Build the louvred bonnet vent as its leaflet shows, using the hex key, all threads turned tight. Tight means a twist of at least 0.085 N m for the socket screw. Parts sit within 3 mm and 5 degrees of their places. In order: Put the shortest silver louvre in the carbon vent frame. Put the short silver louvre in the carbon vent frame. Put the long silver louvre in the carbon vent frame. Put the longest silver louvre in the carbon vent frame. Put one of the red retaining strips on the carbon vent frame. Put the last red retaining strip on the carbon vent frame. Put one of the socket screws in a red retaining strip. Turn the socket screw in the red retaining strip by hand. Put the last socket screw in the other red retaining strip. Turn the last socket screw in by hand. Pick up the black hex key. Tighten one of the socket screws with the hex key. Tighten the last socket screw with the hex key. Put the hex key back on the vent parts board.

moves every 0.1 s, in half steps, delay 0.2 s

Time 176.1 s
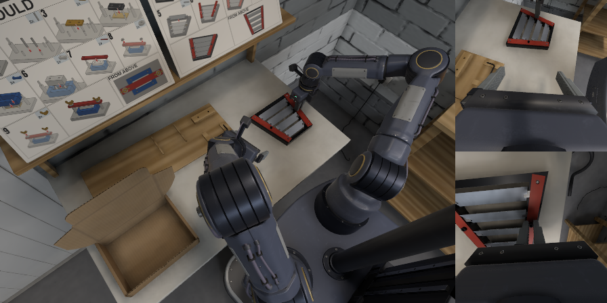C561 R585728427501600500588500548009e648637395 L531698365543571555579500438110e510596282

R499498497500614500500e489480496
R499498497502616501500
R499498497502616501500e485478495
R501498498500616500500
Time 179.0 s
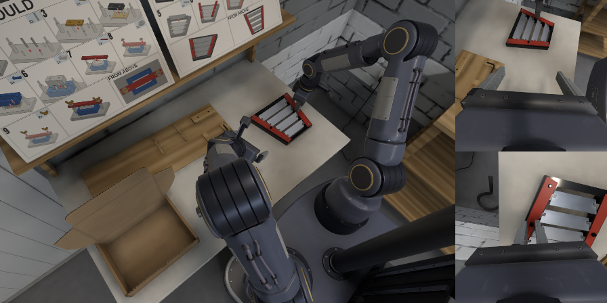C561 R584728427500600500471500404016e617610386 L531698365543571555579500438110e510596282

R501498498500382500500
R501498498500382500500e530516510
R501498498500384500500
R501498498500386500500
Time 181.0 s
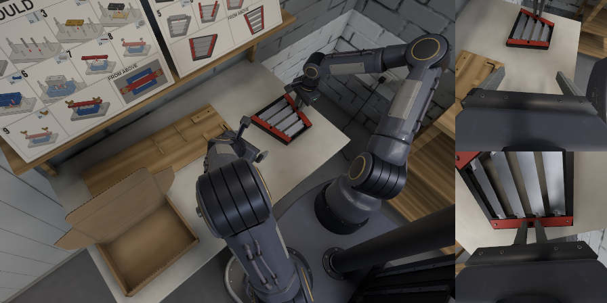C561 R585728427500600500426500567016e642628393 L531698365543571555579500438110e510596282

R501498498500384500500
R499498497500382500500
R499498497500384500500e519530506
R501500496500384500500e525540506
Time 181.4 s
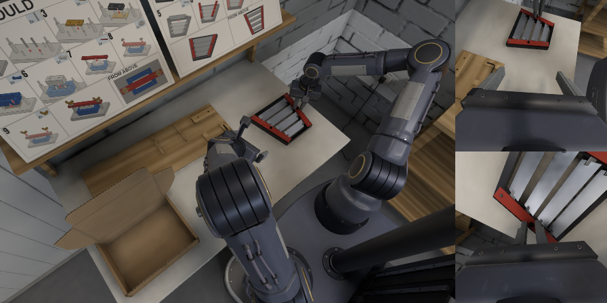C561 R585728427500600500400500498016e646633394 L531698365543571555579500438110e510596282

R501502498500390500500
R499500497500428500500
R499498497500472500500
hold
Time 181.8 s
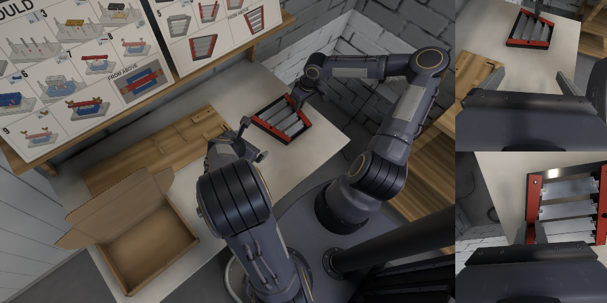C561 R585728427500600500434500425016e649639395 L531698365543571555579500438110e510596282

hold
R501498498500500500494
hold
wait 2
R499498497500502500495
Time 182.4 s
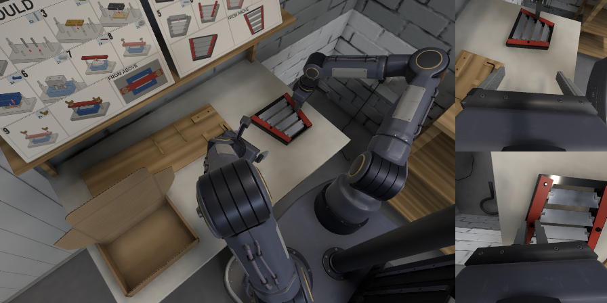C561 R585728427500600500436500423014e649639395 L531698365543571555579500438110e510596282

R499498497502500501497
hold
R501498498500500500497
R501498498500506500500
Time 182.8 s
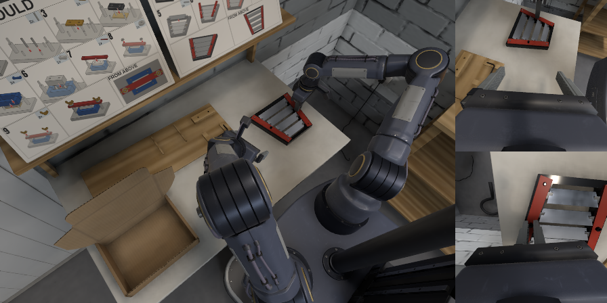C561 R585728427500600500436500423009e649639395 L531698365543571555579500438110e510596282

R501498498500544500500e500498500
R499498497500586500500
R501498498500610500500
R501498498502614501500e487478496
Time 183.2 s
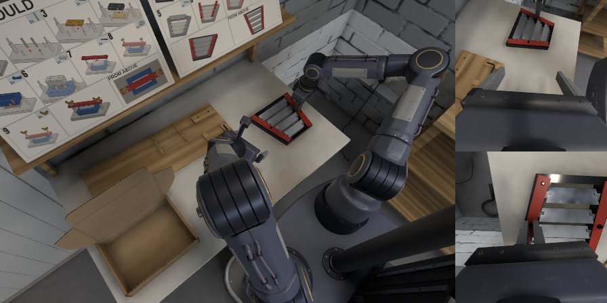C561 R585728427500600500415500447009e649637395 L531698365543571555579500438110e510596282

R501498498502618501500
R501498498500618500500
R501498498500618500500e482478496
R501498498501618498500
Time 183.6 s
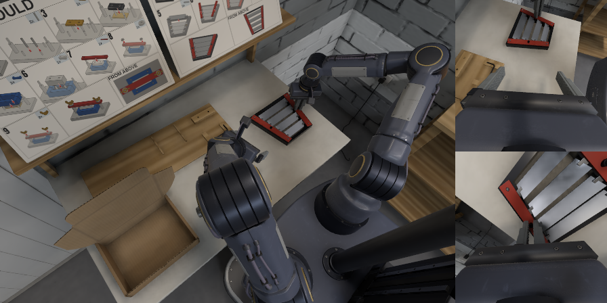C561 R584728427500600500404500528009e645632394 L531698365543571555579500438110e510596282

R501498496501616498500
R501498496500618500500e482480496
R501498496500618500500
R501498496500616500500
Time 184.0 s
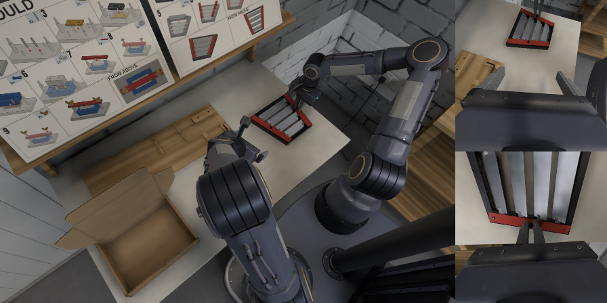C561 R584728427500600500458500591009e641627393 L531698365543571555579500438110e510596282

R501496498500618500500e478480495
R501496498500616500500
R501496498500616500500
R499496497500616500500e478484495
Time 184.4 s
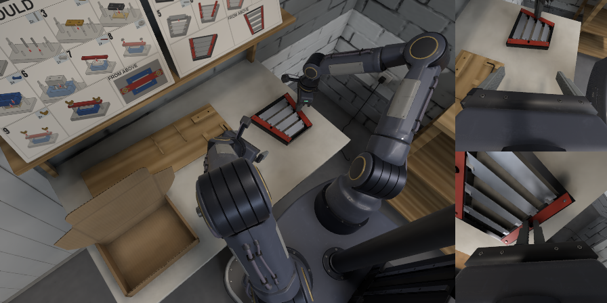C561 R585728427500600500541500591009e637623391 L531698365543571555579500438110e510596282

R499496497500616500500
R499496497500616500500
R499496497501616498500e477484494
R501496498501616498500
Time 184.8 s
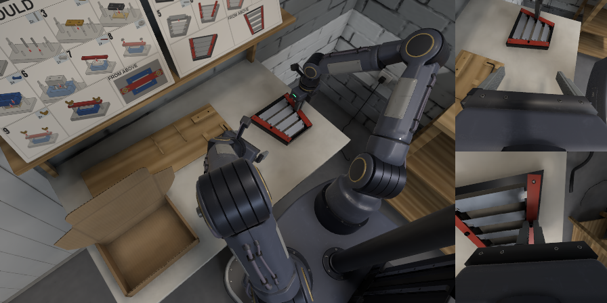C561 R585728427500600499592500539009e632619390 L531698365543571555579500438110e510596282

R501496498500618500500
R501496498502616501500
R499496497502614501500e478486495
R499496497500616500500
